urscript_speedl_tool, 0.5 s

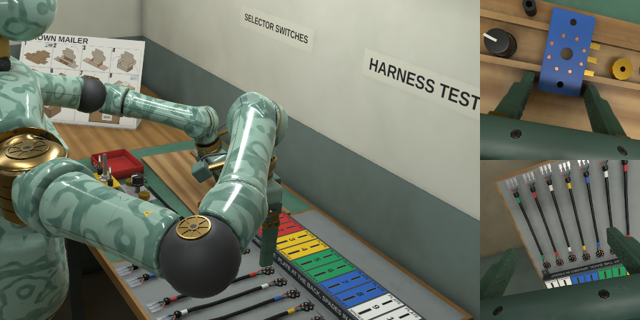R 46 530 853, 0 100 0, -48 0 87, 110. L 6 739 1463, 34 92 18, 47 0 -88, 62. Base. Camera 764, 3 41 91, 100 -6 0

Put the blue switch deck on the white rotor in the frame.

speedl(in_tool([0.000, 0.000, 0.000, 0.00, 0.00, 0.00]), a=5) # right
rq_move(0) # right
speedl(in_tool([0.010, -0.005, -0.040, 0.03, 0.00, -0.08]), a=5) # left
rq_move(168) # left
set_base([0.000, 0.000, 0.000])
